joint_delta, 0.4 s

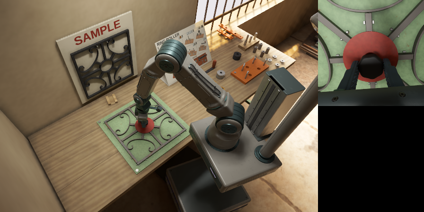R joints 36 40 -8 121 16 19 147, 368 -288 54, 0 0 -100, 42 91 0, 43. Torso joints 582. Base. Camera 545 420 1134, -22 -57 -79, -94 35 0

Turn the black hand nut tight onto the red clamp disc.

R490501488501524502539490 B500500500
